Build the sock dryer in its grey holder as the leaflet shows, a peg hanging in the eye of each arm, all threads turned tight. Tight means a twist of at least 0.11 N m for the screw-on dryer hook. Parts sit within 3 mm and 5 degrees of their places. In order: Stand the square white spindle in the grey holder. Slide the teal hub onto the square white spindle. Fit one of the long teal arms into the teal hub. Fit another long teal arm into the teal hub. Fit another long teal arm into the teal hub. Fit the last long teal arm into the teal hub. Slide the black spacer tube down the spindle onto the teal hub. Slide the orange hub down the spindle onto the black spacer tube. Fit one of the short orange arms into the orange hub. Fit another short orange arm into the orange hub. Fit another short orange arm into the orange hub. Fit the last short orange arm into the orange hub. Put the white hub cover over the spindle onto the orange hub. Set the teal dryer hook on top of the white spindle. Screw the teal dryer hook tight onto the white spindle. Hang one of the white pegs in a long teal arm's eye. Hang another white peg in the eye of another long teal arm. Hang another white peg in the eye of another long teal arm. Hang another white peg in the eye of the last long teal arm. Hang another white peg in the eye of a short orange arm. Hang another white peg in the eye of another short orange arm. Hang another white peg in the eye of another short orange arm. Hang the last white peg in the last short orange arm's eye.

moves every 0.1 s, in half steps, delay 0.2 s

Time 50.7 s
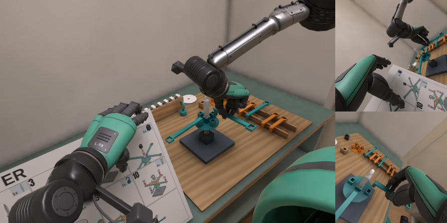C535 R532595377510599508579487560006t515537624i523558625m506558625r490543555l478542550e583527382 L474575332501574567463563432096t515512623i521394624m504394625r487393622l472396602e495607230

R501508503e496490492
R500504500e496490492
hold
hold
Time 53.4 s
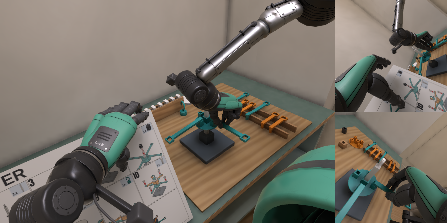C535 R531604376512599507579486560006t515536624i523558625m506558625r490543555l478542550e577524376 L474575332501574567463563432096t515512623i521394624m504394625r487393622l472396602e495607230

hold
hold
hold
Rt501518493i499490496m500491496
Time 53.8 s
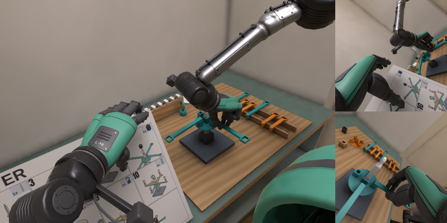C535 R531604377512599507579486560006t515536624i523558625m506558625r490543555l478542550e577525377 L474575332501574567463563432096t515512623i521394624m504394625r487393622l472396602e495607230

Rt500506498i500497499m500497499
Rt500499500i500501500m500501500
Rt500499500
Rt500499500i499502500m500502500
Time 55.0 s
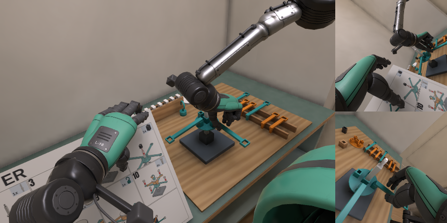C535 R531604376512599507579486560017t514531624i523563626m506562625r490541560l478540554e577525377 L474575332501574567463563432096t515512623i521394624m504394625r487393622l472396602e495607230

R514462517500484500500r500500502
R531478535500468500500r500500502l501500502
R551502558500448500500
R565518575497434501500r500500502l500500502e600472542
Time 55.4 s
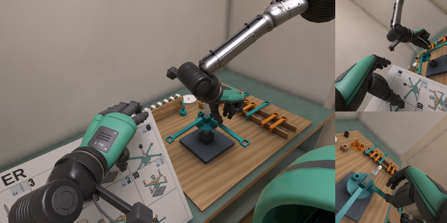C535 R533598379511599508572486568017t514531624i524563626m506563625r490541564l478540556e583520379 L474575332501574567463563432096t515512623i521394624m504394625r487393622l472396602e495607230

R573528581497426501500l500500502e620476544
R577532583497424501500e637490543
R576534580497424501500r500499501e658524549
R576538580497426501500l501499501e682564548
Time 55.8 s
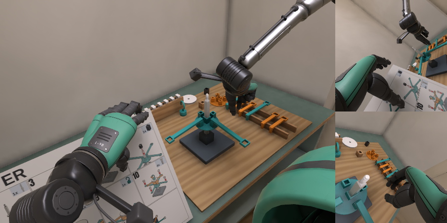C535 R547603395506599511532488594017t514531624i524563626m506563625r490541565l478540559e606516387 L474575332501574567463563432096t515512623i521394624m504394625r487393622l472396602e495607230

R575542582497428501500e697596532
R574546584497428501500e701616502
R575548582499430502500e694620468
R574548580499432502500e666614445
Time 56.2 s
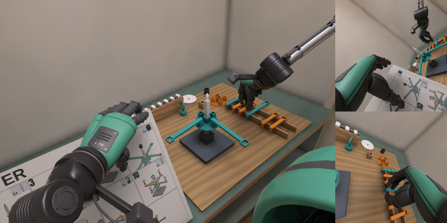C535 R561611411500600509482491598017t514531624i524563626m506563625r490540566l479539560e644532393 L474575332501574567463563432096t515512623i521394624m504394625r487393622l472396602e495607230

R562542570499442502500e622592439
R547532557502456501500e576564452 Le499496497
R527524534502474501500
R514518515
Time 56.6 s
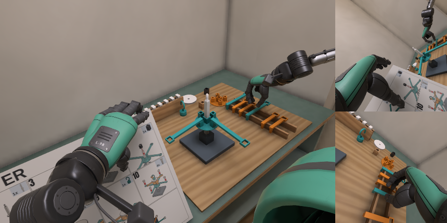C535 R573619424496600507445492583017t514531624i524563626m506563625r490540566l479539560e669550383 L474575332501574567463563432096t515512623i521394624m504394625r487393622l472396602e494607230

R505514504
hold
hold
hold
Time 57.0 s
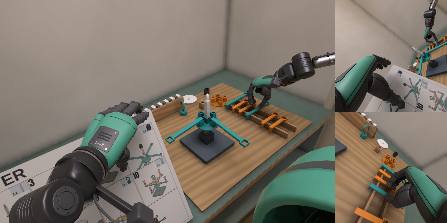C535 R575622426496600508441491581017t514531624i524563626m506563625r490540566l479539560e670552382 L474575332501574567463563432096t515512623i521394624m504394625r487393622l472396602e494607229

R498518499497502501500e497508501
R496534499e489516507
R496540499
R497530501
R500516500
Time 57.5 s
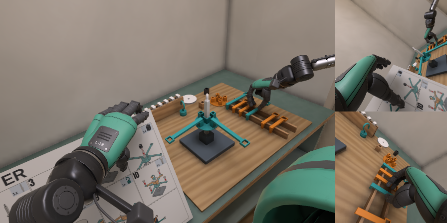C535 R574626426496600506442492581017t514531624i524563626m506563625r490540566l479539560e669554383 L474575332501574567463563432096t515512623i521394624m504394625r487393622l472396602e494607229

R501506498
hold
hold
hold
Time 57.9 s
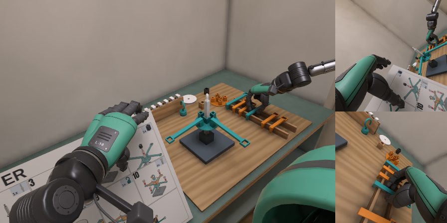C535 R574629426495600507442492581017t514531624i524563626m506563625r490540566l479539560e669554384 L474575332501574567463563432096t515512623i521394624m504394625r487393622l472396602e494607229

Rt501505500i500494500m500495500
hold
Ri500494500m500495500
Rt500501500i500495500m500494500
Rt500505499i499496499m500497499
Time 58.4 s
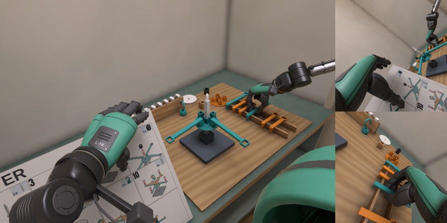C535 R574629426495600507442492581010t515534625i524559626m506559626r490540566l479539560e669554384 L474575332501574567463563432096t515512623i521394624m504394625r487393622l472396602e494607229

Rt502516495i498493497m500494497r500500497l500500498
Rt503526489i497490495m499491494
Rt503527488i498489495m499490494r500500497l501500497
R500488500t503526489i498486495m499488494r500500497l501501497
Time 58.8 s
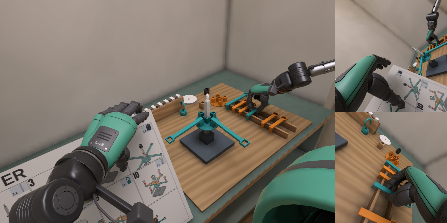C535 R574629426495600507442492581007t515536624i523557626m506558625r490540564l479539558e669554384 L474575332501574567463563432096t515512623i521394624m504394625r487393622l472396602e494607229

R500466500t503524490r500500497
R498448499r500500497l500500498
R496440499500502500500r500500497l500500498
R481438488
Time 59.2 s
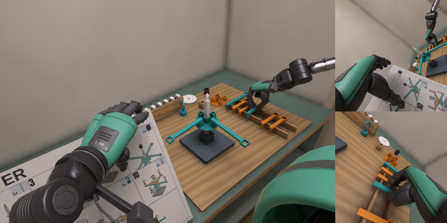C535 R574624426495600507442492581006t515536624i525557626m506558625r490540561l479540555e670554383 L474575332501574567463563432096t515512623i521394624m504394625r487393622l472396602e494607229

R453436469503500499500r500501497l500501498
R429436453
R417438445503500499500e434462544
R413440443503500499500r500501499l500501498
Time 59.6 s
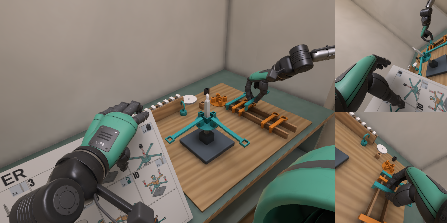C535 R566611421496600508443491581006t515536624i525557626m506558625r490540558l479540553e666551386 L474575332501574567463563432096t515512623i521394624m504394625r487393622l472396602e494607229

R413442442503500497500
R412446441
R410452440503500499500i496486494r499501499e394460530
R419464445e404460520
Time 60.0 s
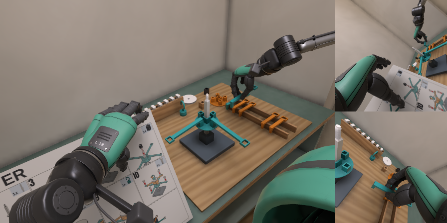C535 R549600410497599510443490581006t515536624i525557626m506558625r490541557l478541551e649543394 L474575332501574567463563432096t515512623i521394624m504394625r487393622l472396602e494607229

R437478455503500499500
R460492473
R483506486
R497510497
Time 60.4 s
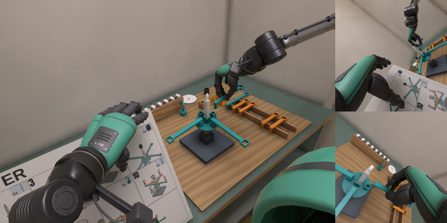C535 R536595401498599511443490581006t515536624i524557626m506558625r490542556l478541551e633537397 L474575332501574567463563432096t515512623i521394624m504394625r487393622l472396602e494607229

R502508501
hold
R500502500
hold
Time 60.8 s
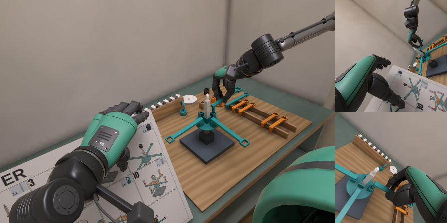C535 R535596401498599511443490581006t515536624i524557626m506558625r490542556l478541551e632537397 L474575332501574567463563432096t515512623i521394624m504394625r487393622l472396602e494607229

hold
hold
R503500499503502503500
R503504497506504506500
R503508497
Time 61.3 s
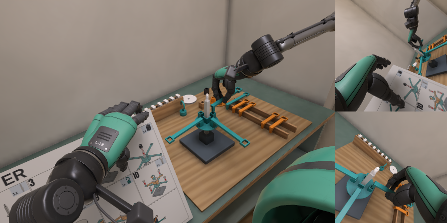C535 R535597400497599512443489581006t515536624i524557626m506558625r490542556l478541551e632537397 L474575332501574567463563432096t515512623i521394624m504394625r487393622l472396602e494607229

R503512499
R500510500500502500500
R500508500
hold
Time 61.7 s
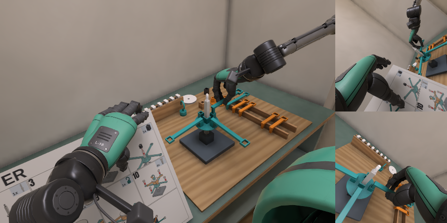C535 R535599400495599514445486582006t515536624i524557626m506558625r490542556l478541551e632539398 L474575332501574567463563432096t515512623i521394624m504394625r487393622l472396602e494607229

hold
hold
R500510500
R500520500
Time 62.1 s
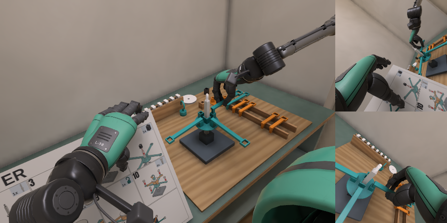C535 R535599400496599514445486582006t515536624i524557626m506558625r490542556l478541551e632539398 L474575332501574567463563432096t515512623i521394624m504394625r487393622l472396602e494607229

R499520502
R499514502
R500508500
hold
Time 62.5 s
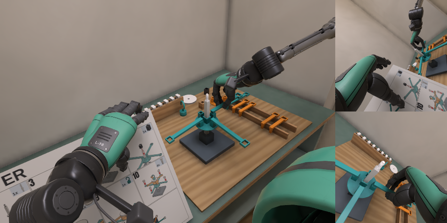C535 R535603401496599514445486582006t515536624i524557626m506558625r490542556l478541551e631540398 L474575332501574567463563432096t515512623i521394624m504394625r487393622l472396602e494607229

R500500500
hold
hold
Rt501513496i499493498m500494498
Rt501500500i500499500m500499500
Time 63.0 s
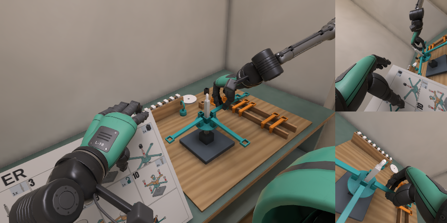C535 R535603401496599514445486582006t515536624i524557626m506558625r490542556l478541551e631541398 L474575332501574567463563432096t515512623i521394624m504394625r487393622l472396602e494607229

Rt500499500i500501500m500501500
Rt500499500i500502500m500502500
Rt500499499i500502499m500502499
Rt500498500i500503500m500503500
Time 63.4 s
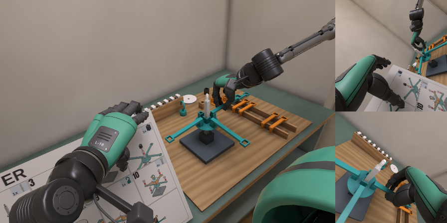C535 R535603401496599514445486582010t515534625i524559626m506560626r490542556l478541551e631541398 L474575332501574567463563432096t515512623i521394624m504394625r487393622l472396602e494607229

Rt500496500i500504500m500503500
Rt500497500r500500501l500499501
Rm500501500r500499502l501498503
Rr500499506l500498505
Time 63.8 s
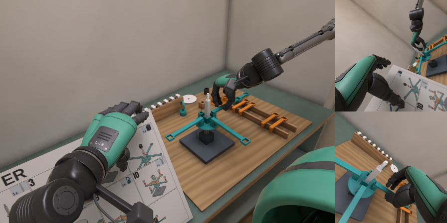C535 R535603401496599514445486582017t515531624i524563626m506563626r490542556l478541551e631541398 L474575332501574567463563432096t515512623i521394624m504394625r487393622l472396602e494607229

R501488498r500499504
R501468496l500500502
R500460513r500500502l500501503e509482497
R500472540e516488495
